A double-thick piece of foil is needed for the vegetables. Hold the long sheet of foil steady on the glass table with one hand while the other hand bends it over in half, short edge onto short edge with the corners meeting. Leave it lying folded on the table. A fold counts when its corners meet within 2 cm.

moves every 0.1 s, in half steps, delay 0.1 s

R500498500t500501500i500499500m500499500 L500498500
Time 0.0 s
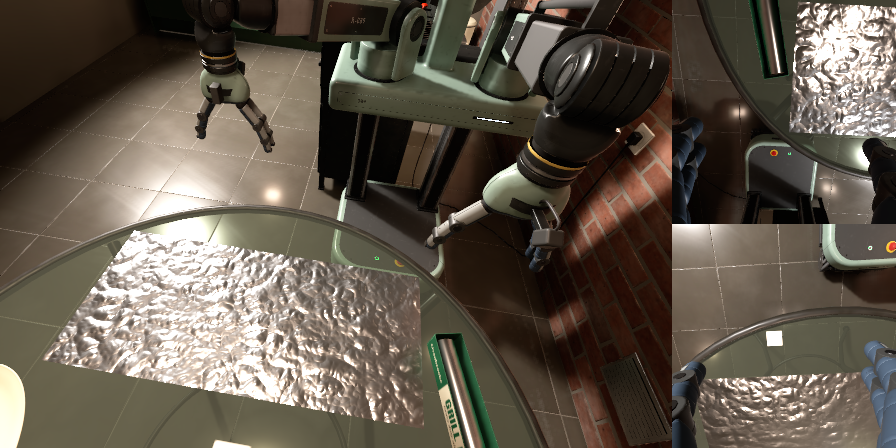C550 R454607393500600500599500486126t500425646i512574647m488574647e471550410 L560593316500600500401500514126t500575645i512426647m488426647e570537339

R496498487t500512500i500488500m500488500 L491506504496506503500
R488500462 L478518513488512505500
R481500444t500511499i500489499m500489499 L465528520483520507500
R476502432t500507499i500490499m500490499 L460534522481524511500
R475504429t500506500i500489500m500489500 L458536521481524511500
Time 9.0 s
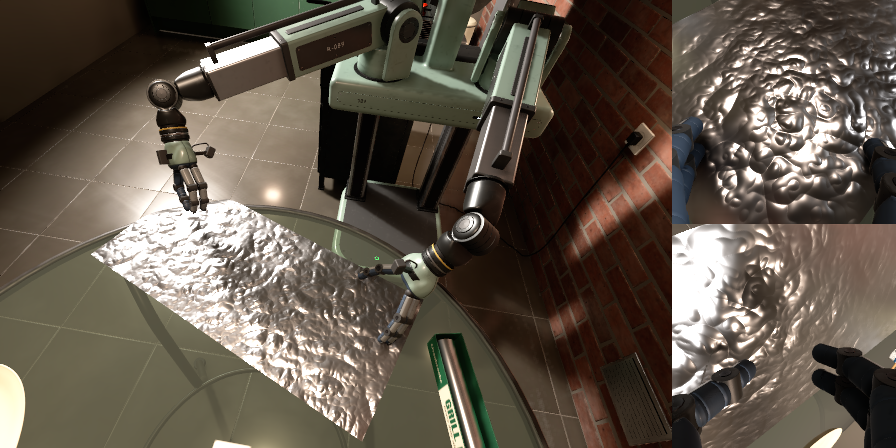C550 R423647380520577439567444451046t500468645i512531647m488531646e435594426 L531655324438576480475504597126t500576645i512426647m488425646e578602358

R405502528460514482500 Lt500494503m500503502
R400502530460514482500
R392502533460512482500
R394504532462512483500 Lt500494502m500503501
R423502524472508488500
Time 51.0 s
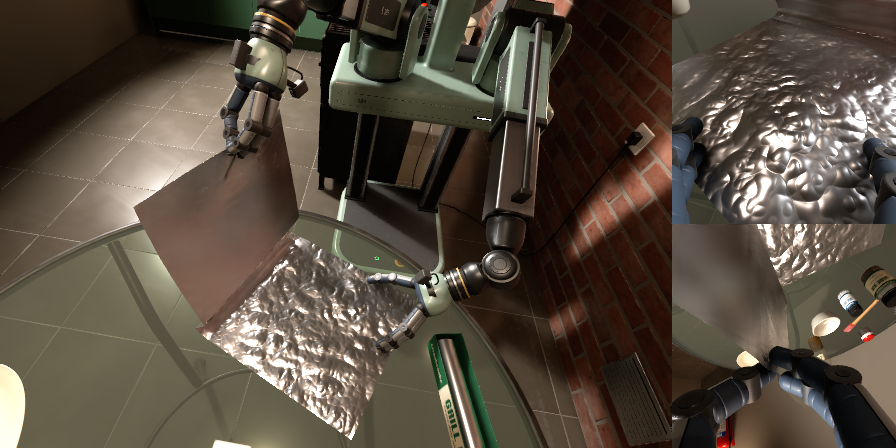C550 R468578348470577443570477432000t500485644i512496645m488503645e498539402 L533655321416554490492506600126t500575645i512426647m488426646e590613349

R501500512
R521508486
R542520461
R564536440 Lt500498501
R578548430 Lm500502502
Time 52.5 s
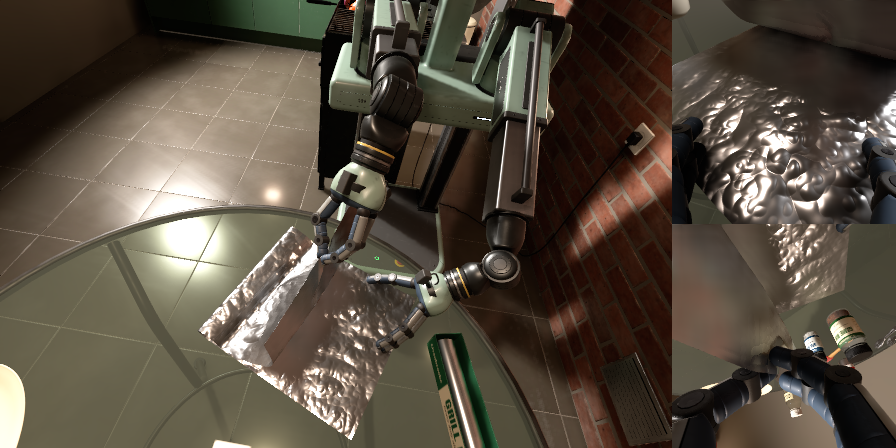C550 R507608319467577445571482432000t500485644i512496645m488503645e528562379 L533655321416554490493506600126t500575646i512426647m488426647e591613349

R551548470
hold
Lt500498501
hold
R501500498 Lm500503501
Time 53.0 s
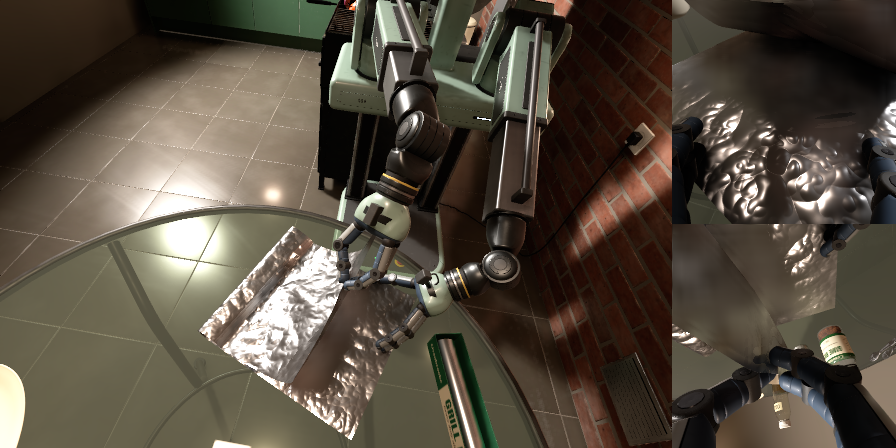C550 R514616315465576446573485433000t500486644i512496645m488503645e536569373 L533655321416554491493506600126t500575646i512426647m488426647e591613349

Lt500498500
hold
hold
Lt500498501
hold
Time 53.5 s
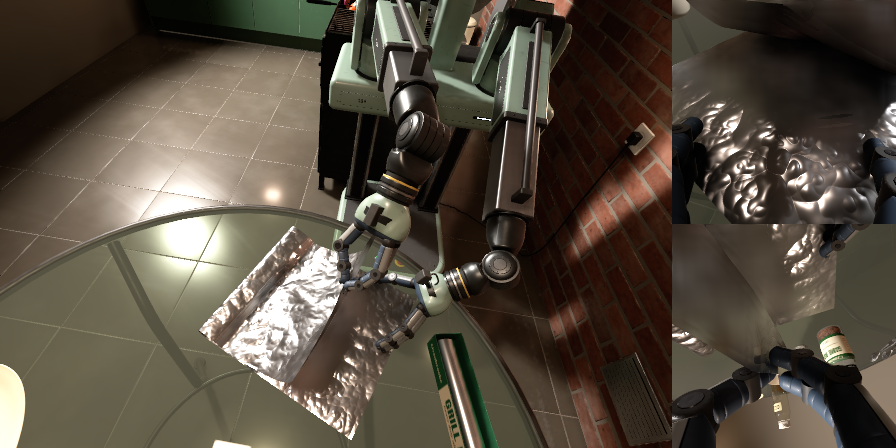C550 R515616314465576446573485433000t500486644i512496645m488503645e536569373 L533655321416554490493506600126t500575645i512426647m488426646e590614349

hold
hold
Lm500502501
hold
hold
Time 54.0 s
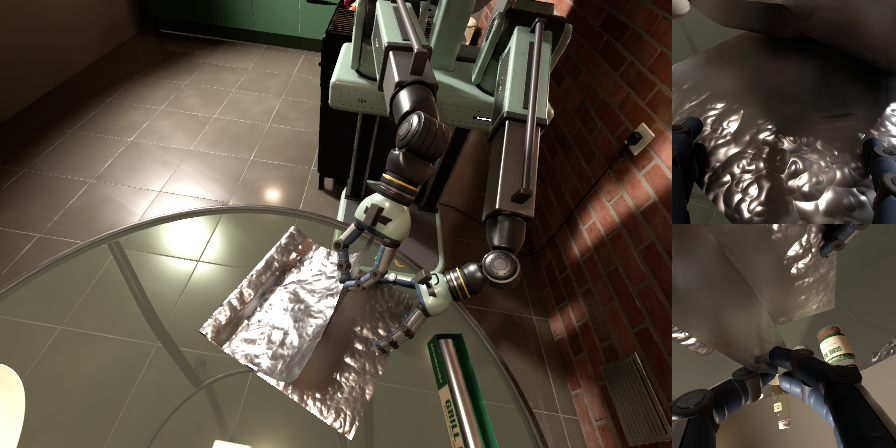C550 R515616315465576446573485433000t500486644i512496645m488503645e536569373 L533655321416554490493506600126t500575645i512426647m488426647e590614349

hold
R496506504
R492510507 L500506500t500497501
R492510507 L500494500
L503478504
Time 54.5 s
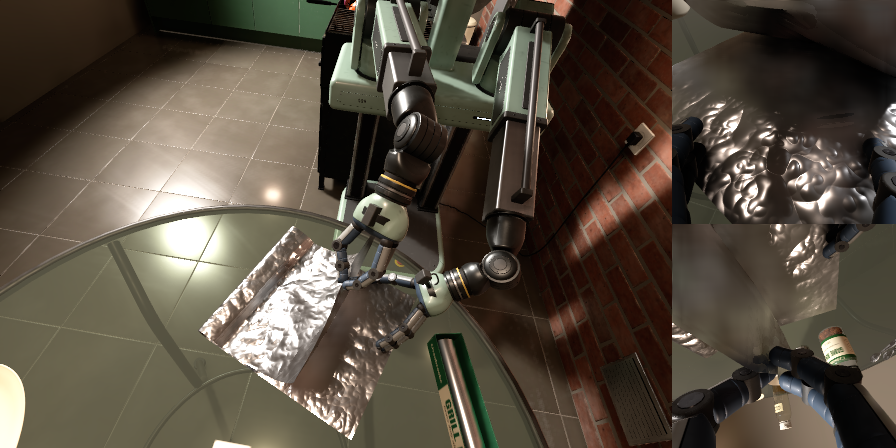C550 R514617315465576446573485433000t500486644i512496645m488503645e536570374 L533655321416554490493506600126t500575646i512426647m488426647e591613349

L520458514
L542442532498498499500t500501500m500499500
L566440556500490496500
R503502499502500501500 L581444570503482495500t500502499
R513518496505500507500 L599452561504472491500
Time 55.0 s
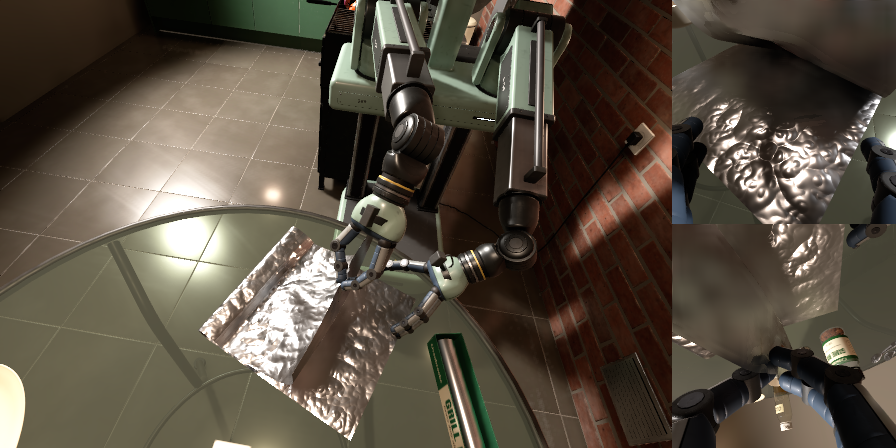C550 R513617315465576446573485433000t500486644i512496645m488503645e535570374 L540646327418555488490507599126t500574646i512426647m488426647e595606355

R526538488509498513500 L613458543506466487500
R536552482511496519500 L624462520507462486500
R537558480514496521500 L629464507509460487500
R539560480513496522500 L631468499508460488500
R537560480513498522500 L632470495508462488500
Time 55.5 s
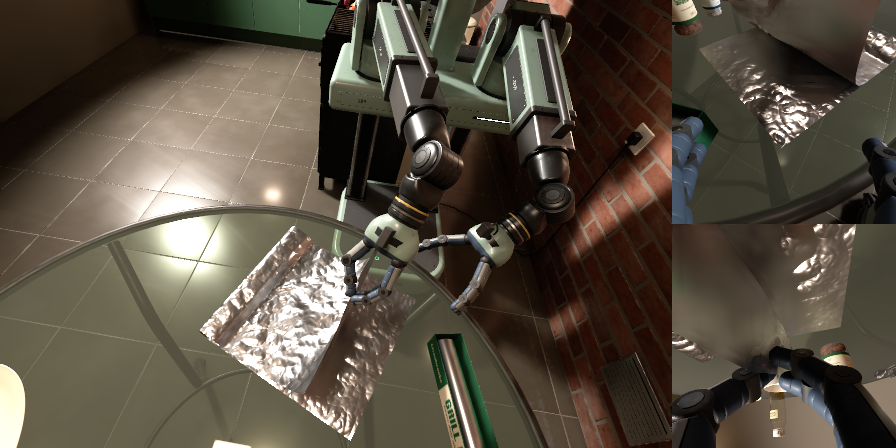C550 R520627312457576451575500434000t500486644i512496645m488503645e545579367 L568637333429563469463504593126t500575645i512426647m488426647e613592376

R537560480513498522500 L632474490506464487500
R535558480514498521500 L633476489506464487500
R535554480512498520500 L632478486506466487500
R532550480512498520500 L632482486506466487500
R529544483512498517500 L633484484506468487500
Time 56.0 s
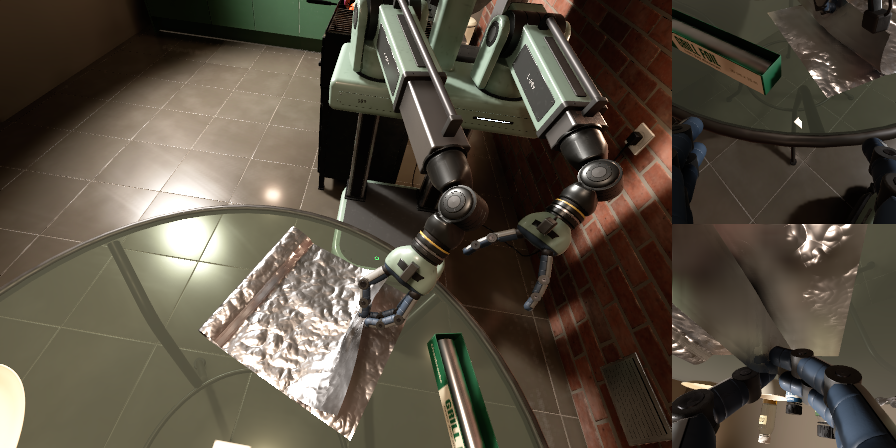C550 R527639308446572457574518436000t500486644i512496645m488503645e556591359 L596633331444570456441504581126t500575645i512426647m488426647e628585382

R525536486512498517500 L633488484506468487500
R522530487511498514500 L634490482505468489500
R521526488509498513500 L627494483505470489500
R513518491506498510500 L591496488
hold
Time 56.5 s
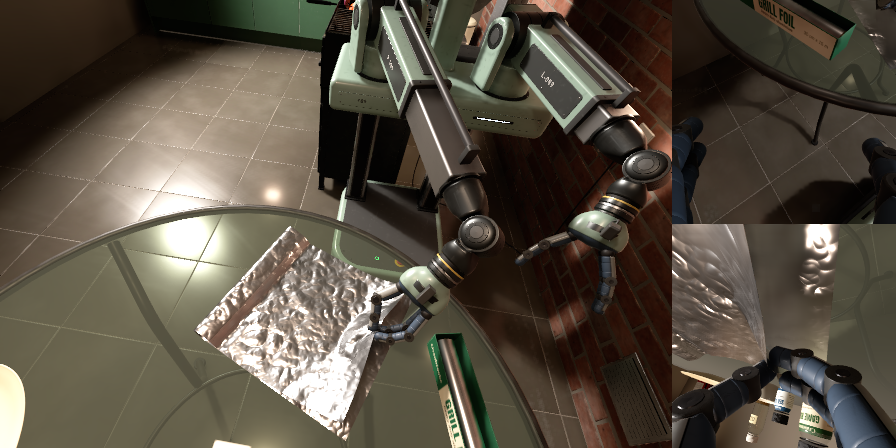C550 R531646306439569461573530438000t500486644i512496645m488503645e564598353 L623631327459576449426505567126t500575645i512426647m488426647e642581383

L517498497501496498500
L503498499
hold
hold
hold
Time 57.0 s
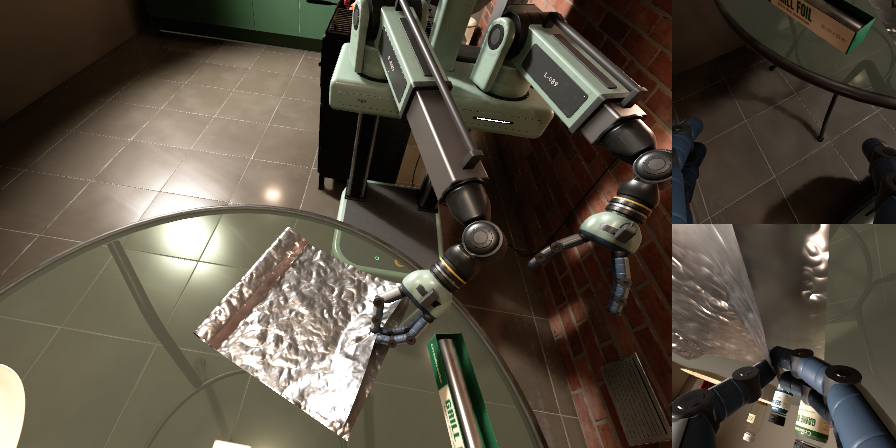C550 R532646306438569462573531439000t500486644i512496645m488503645e564599353 L625631327461576449425506566126t500575645i512426647m488426647e643581382

Rt500501500i500501499m500502500
Rt500497501i500511501m500509501
Rt500492502i500522502m500517502
Rt500490502i500524502m500518502
Ri500518501
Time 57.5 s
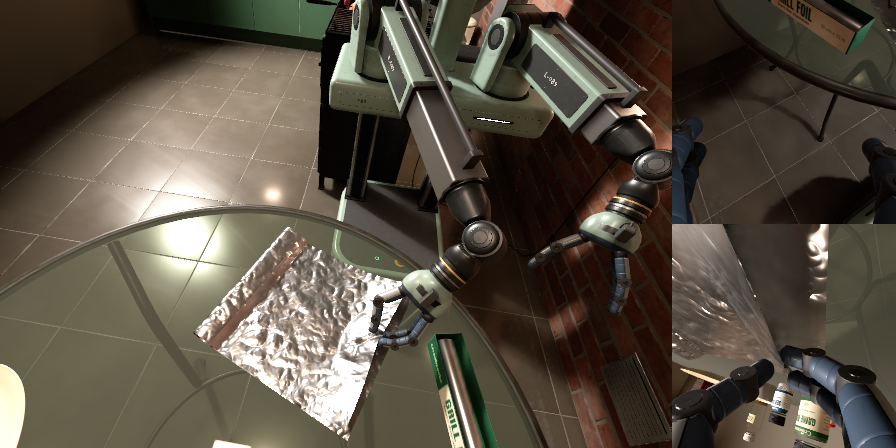C550 R532646306438569462573531439013t500481645i512509646m488513646e564599353 L625631327461576449425506566126t500575645i512426647m488426647e643581382

hold
hold
hold
R498498499
R498496499
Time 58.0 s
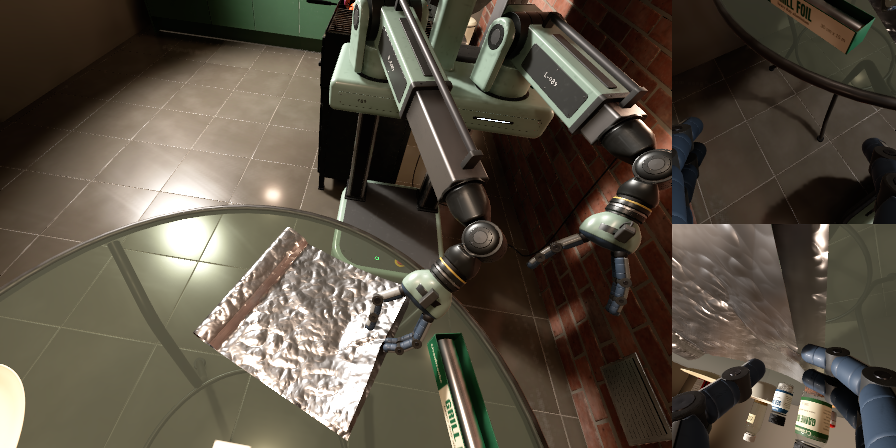C550 R532646306438569462573531439030t500476646i512523647m488523647e564599353 L625631327461576449425506566126t500575645i512426647m488426647e643581382

R500492496
R504488493
R507484490
R513480488
R521476486
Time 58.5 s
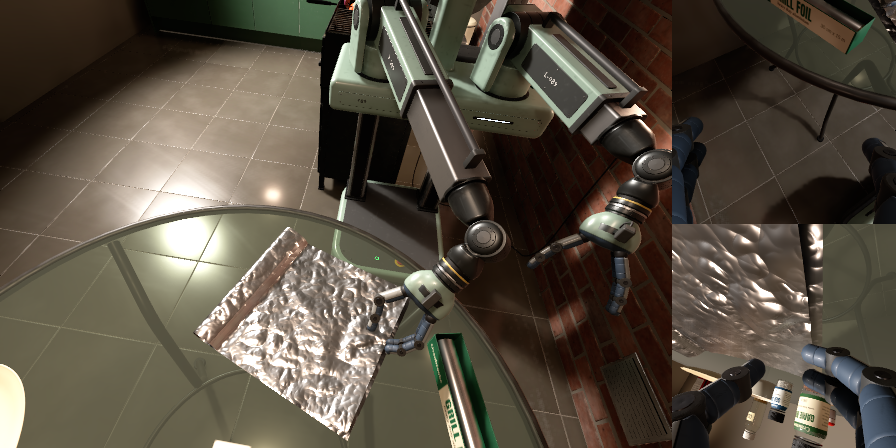C550 R533644304438569462573531439030t500476646i512523647m488523647e565597351 L625631327461576449425506566126t500575645i512426647m488426647e643581382

R526472484
R533462488
R538450497
R540436509
R542424523
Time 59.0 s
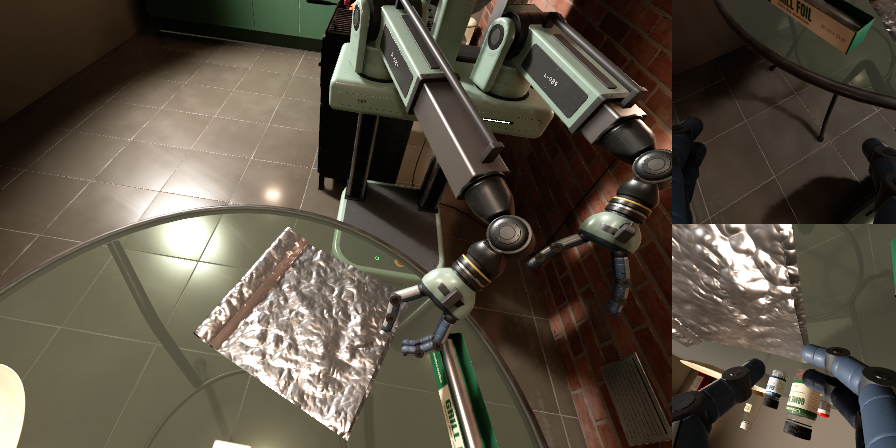C550 R539637302438569462573531439030t500476646i512523647m488523647e569592349 L625631327461576449425506566126t500575645i512426647m488426647e643581382

R544416538
R546410550
R546410564
R544412573
R534428566
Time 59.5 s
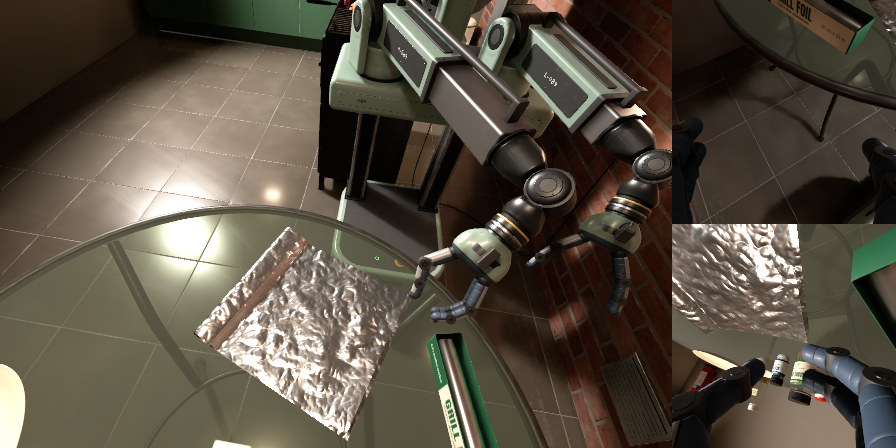C550 R549618313439569461573531439030t500476646i512523647m488523647e578575360 L625631327461576449425506566126t500575645i512426647m488426647e643581382

R520456544
hold
hold
hold
hold
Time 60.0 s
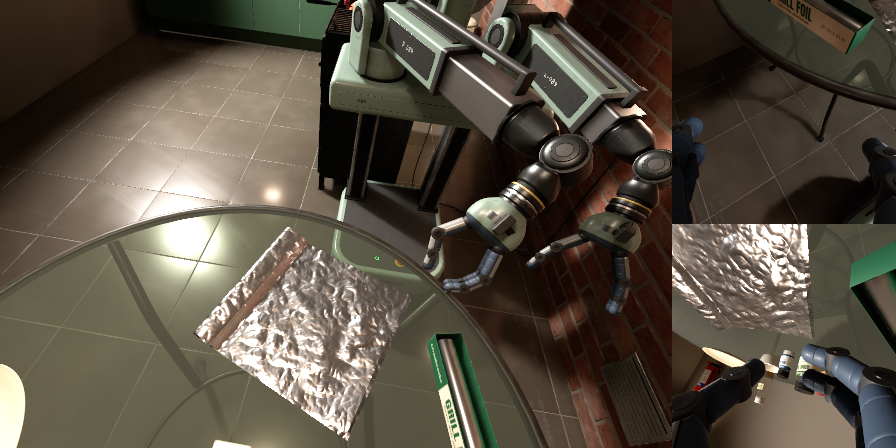C550 R551613318438569462573531439030t500476646i512523647m488523647e580570365 L625631327461576449425506566126t500575645i512426647m488426647e643581382

hold
hold
hold
hold
hold
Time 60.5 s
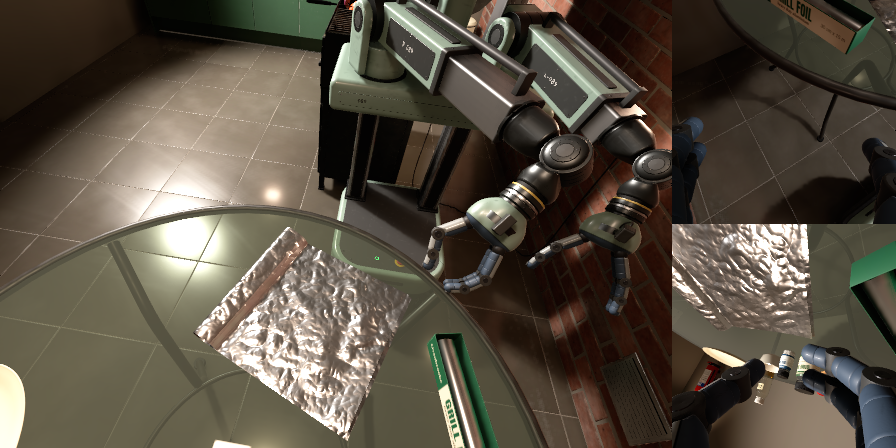C550 R551613318438569462573531439030t500476646i512523647m488523647e580570365 L625631327461576449425506566126t500575645i512426647m488426647e643581382

hold
hold
hold
hold
hold
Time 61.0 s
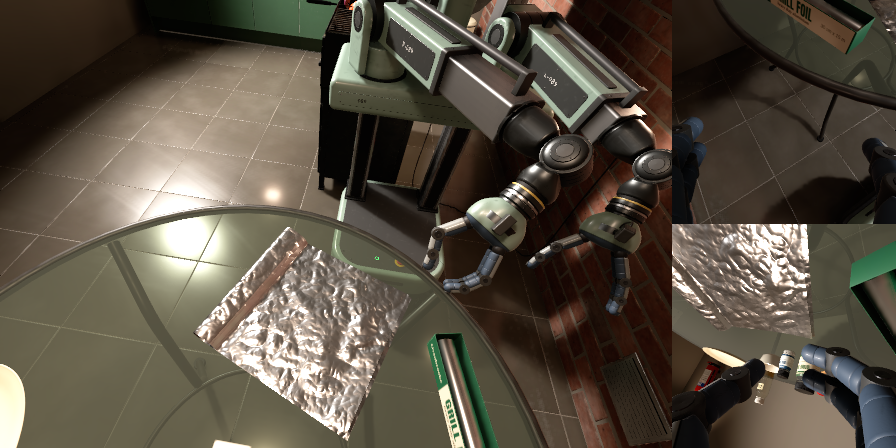C550 R551613318438569462573531439030t500476646i512523647m488523647e580570365 L625631327461576449425506566126t500575645i512426647m488426647e643581382

hold
hold
hold
hold
hold
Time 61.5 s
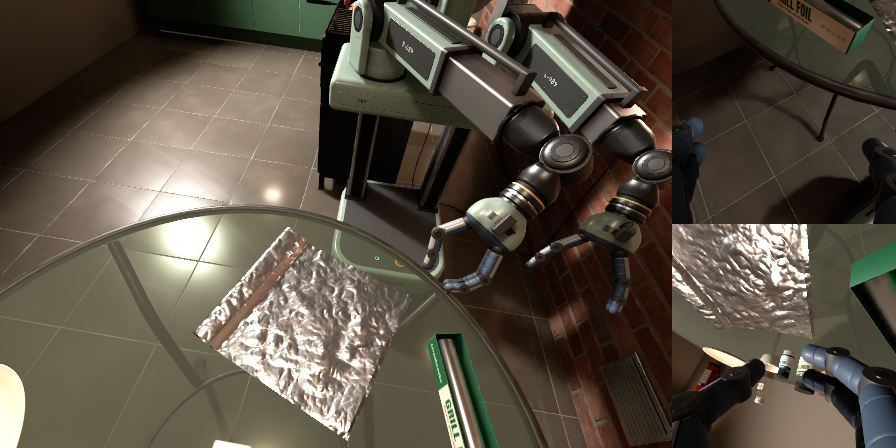C550 R551613318438569462573531439030t500476646i512523647m488523647e580570365 L625631327461576449425506566126t500575645i512426647m488426647e643581382

done
